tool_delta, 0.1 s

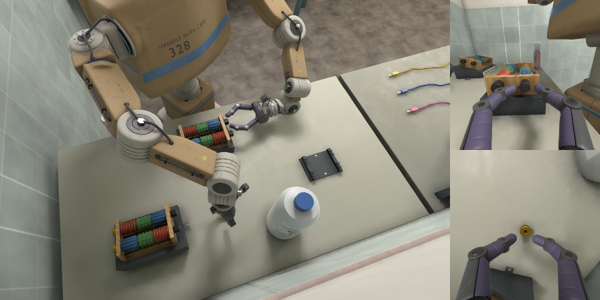R -6 836 189, 0 100 0, 55 0 -83, 26, tips 0 -23 145, 0 21 145. L 22 807 526, -95 0 -31, -31 0 95, 30, tips 0 24 146, 0 -23 147. Base. Camera 882, 0 90 45, 100 0 0

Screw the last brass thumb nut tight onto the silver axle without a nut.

R500500518499501499507t500497501i500504502 L500500511500500500499t500500500i500500500 B500500500
